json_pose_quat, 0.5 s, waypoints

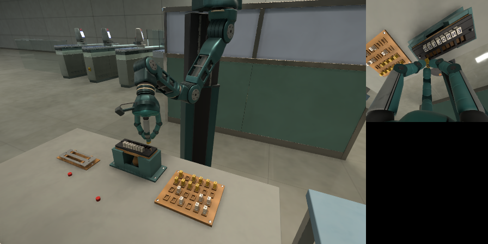R 358 -418 151, 0 0 -100, -97 23 0, 9, tips 0 -12 153, 12 7 153, -10 6 152. Base. Camera 938 -493 486, -85 30 -43, 33 94 2
{"arm": {"position": [0.358, -0.418, 0.151], "rotation": [0.000, -0.619, 0.785, 0.002], "gripper": 0.009, "thumb": [0.000, -0.012, 0.153], "index": [0.012, 0.007, 0.153], "middle": [-0.010, 0.006, 0.152]}, "base": [0.000, 0.000, 0.000]}

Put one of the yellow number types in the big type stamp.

{"arm": {"position": [0.357, -0.419, 0.135], "rotation": [-0.001, -0.619, 0.786, 0.001], "gripper": 0.000, "thumb": [0.000, -0.007, 0.151], "index": [0.006, 0.002, 0.150], "middle": [-0.007, 0.004, 0.151]}}
